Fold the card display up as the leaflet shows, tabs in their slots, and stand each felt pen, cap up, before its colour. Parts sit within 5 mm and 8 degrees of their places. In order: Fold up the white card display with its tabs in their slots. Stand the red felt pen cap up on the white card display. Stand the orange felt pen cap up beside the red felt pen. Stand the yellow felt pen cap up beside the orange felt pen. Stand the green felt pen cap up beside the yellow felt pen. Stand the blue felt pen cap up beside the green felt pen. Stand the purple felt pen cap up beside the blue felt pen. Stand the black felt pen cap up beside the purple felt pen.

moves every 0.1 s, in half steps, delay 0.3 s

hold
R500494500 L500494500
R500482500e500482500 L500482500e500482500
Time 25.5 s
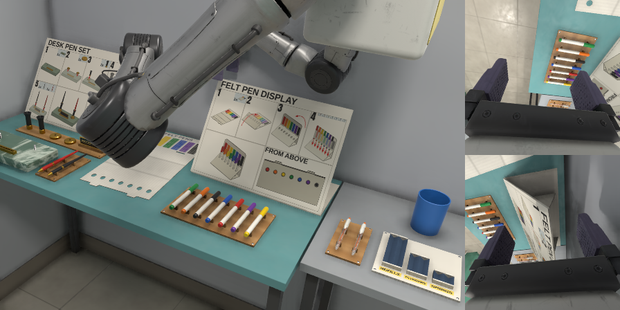C528 R503602574500600500544500590094e572583541 L460609477500600500544500590094e467567396

R500468500e500466500 L500468500e500466500
R498466500e502462498 L498466500e502462500
R500478500e500476498 L500478500e502476500
Re500490500
hold
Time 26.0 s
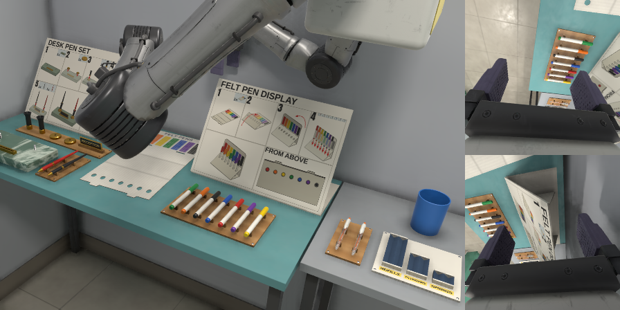C528 R503597574500600500544500590094e572579541 L460604477500600500544500590094e467563396

L500500500
hold
hold
R516500464500492500500e526508492 L508510502498514506460
R534502424500482500500e556510492 L516520504498528512460
R548508398498476500500e574508492 L522524504498534512460
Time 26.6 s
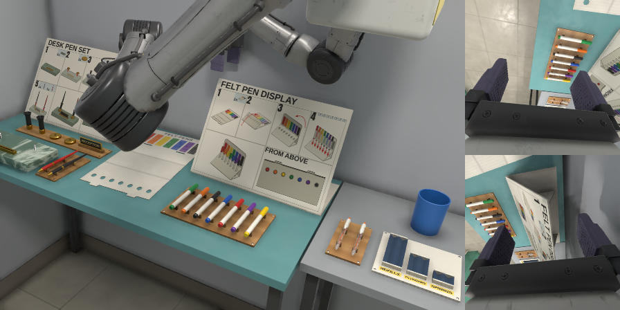C528 R503595574500600500544500590094e572576541 L460602477500600500544500590094e467560396

R550508390498474500500e576504492 L520524506498536512500
R550508384498474500500e578492510 L518522508498536514460
R552512382498474500500e574476536 L520522506498534514460
R502500502500500500500 L502500502500500500460
L496490504502486494460
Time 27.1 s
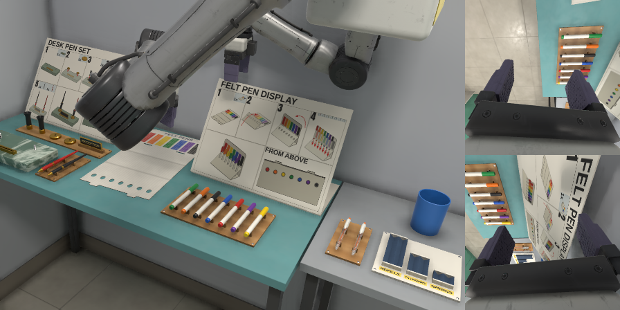C528 R512596551500600500527500596094e586578539 L464607479490599500566507575073e467560397

L494494500500492496460
L502502502500500500460
L500500502500500500467
hold
hold
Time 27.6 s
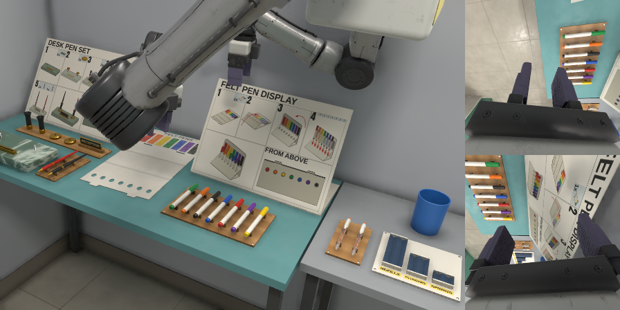C528 R513597548499600499525501597094e590578539 L465608478488599500569508572028e467561397

hold
hold
R502502500
R500510492500498498500
R500524476500496496500
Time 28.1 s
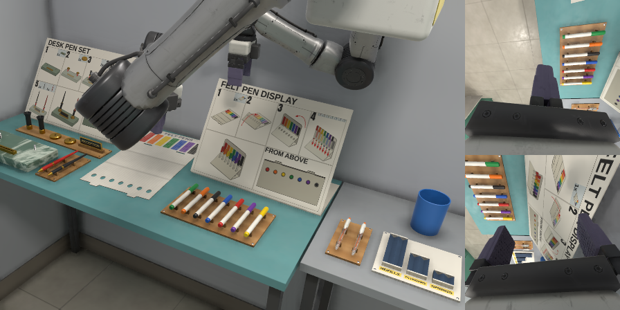C528 R513597548499600499525501597094e590578539 L465608479488599500569508572000e467560397

R500538460500492494500
R500552442498488492500
R504562428498486490500e504508476
R508572412498484490500e506510472
R516578396498480490500e508512466
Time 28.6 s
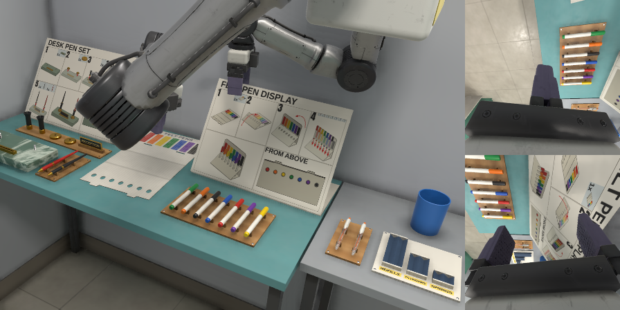C528 R513603542503600499520500598094e590579537 L465608479488599500569508572000e467560397

R524582380498476490500e508514458
R534584368498472490500e510514454
R544582358498468490500e510512452
R556576350498466492500e512512448
R564568346498464496500e516510446
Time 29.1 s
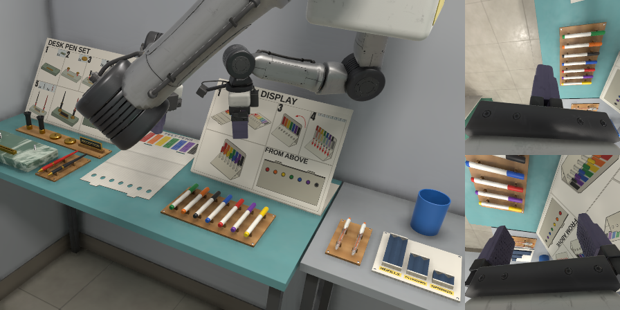C528 R517623514513599499502500600094e592582528 L465608479488599500569508572000e467560397

R573560342496462498500e516508446
R581550342496462500500e516506448
R588540348494460502500e518504448
R592528356492460504500e518502450
R592518366492462506500e518500454
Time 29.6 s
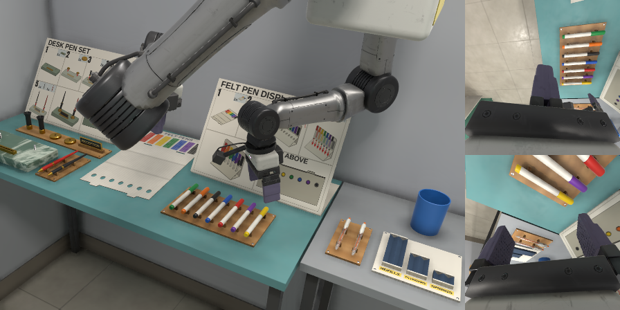C528 R534642473518598503469503595094e595585514 L465608479488599500569508572000e467560397

R590510378492464508500e516498458
R584504392490466508500e514498462
R578500406490470508500e514496466
R568496422492474508500e512496470
R558494436492478506500e510498476
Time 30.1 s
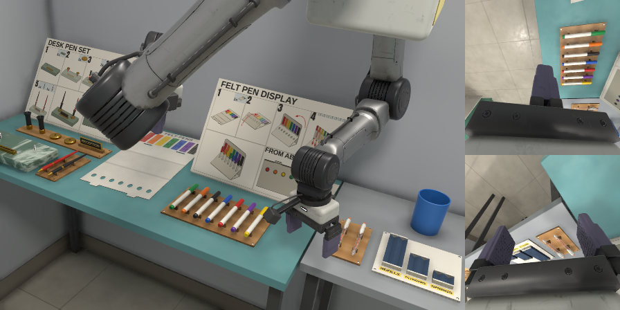C528 R558648436511599503437505577094e599585500 L465608479488599500569508572000e467560397

R546494450494482504500e508498482
R532494466496488504500e506498488
R518496480496492502500
R506498492
hold
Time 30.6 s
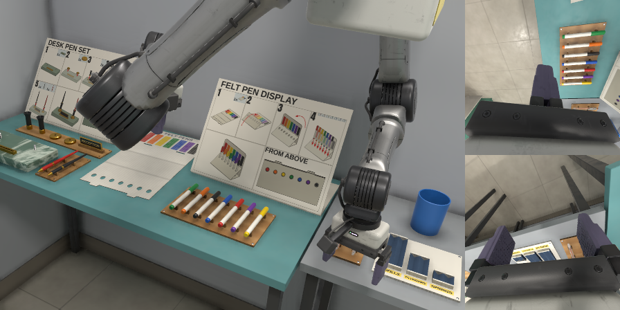C528 R574647418505600498422505562094e602584493 L465608479488599500569508572000e467561397

R500500500
hold
L502502500500502502500
L512516502498524510500
L524534502496548518500
L532544502494560524500
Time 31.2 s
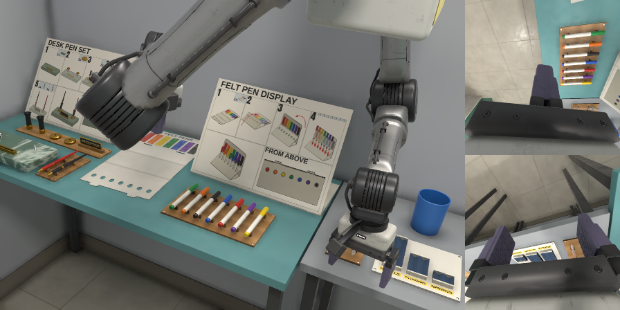C528 R575647416504600497420505560094e602584492 L465608479488599500569508572000e467560397

L532546502494562526500
L532544502494562526500
L534544504494562526500e498496508
L534544504494562524500e496496512
L532544504494562524500
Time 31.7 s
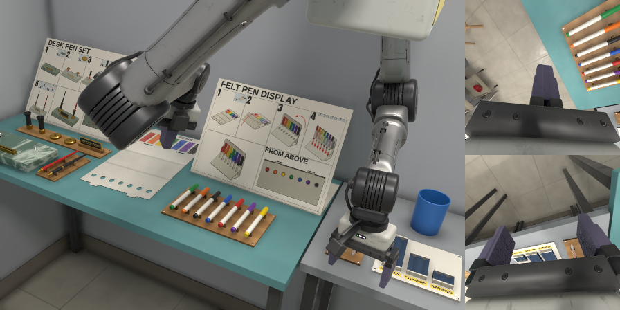C528 R575647416504600497420505560094e602584492 L472618479470595505590526533000e468561398

L534544504494562524500
L536542504494562524500
L534542506494560524500
L532540504494556524500e502500518
L522524502498536516500e500498514
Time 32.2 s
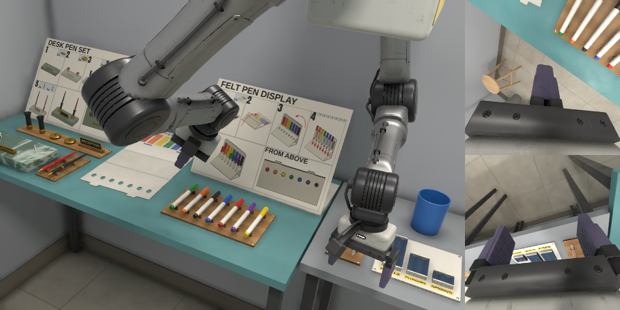C528 R575647416504600497420505560094e602584492 L481630480456587522585548478000e468561401

L508508500
L500500500500502500500
hold
hold
B502500497
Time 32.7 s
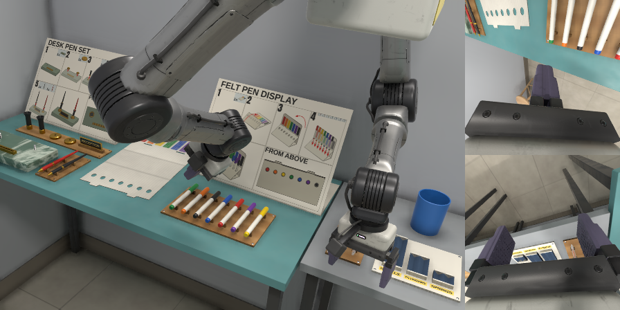C528 R575647416504600497420505560094e602584492 L486636481454581535565558451000e468561404

L500500500 B507500490
B513500481
B518500473
B524501466
B529502458
B535503451
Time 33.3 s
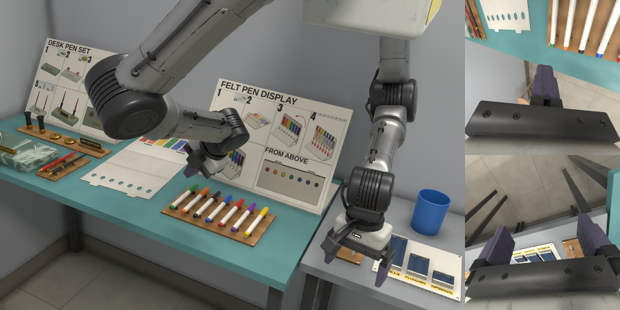C528 R572647417504600497422506562094e601584492 L485636484455582536564558449000e465561408

B540504445
B545507439
B549510434
B554513429
B557517425
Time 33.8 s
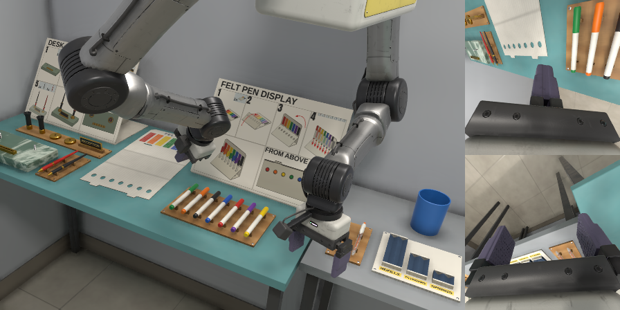C528 R552647423504600496433506574094e594584493 L478636504461582543555558439000e445561432

B559521422
B560526419
B560531417
B559534416
B557538416
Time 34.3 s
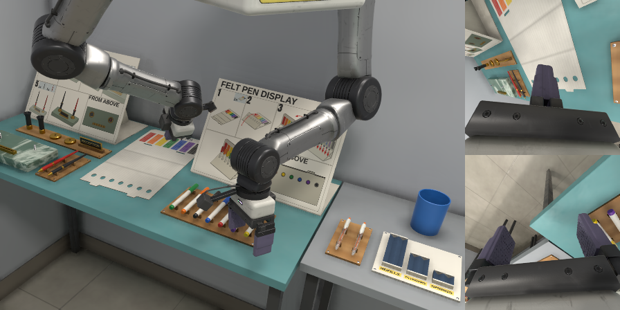C528 R517647437503600495455506589094e576584493 L467636535474582552536558427000e417561474

B553541417
B550543419
B545545421
B540545423
B535544427
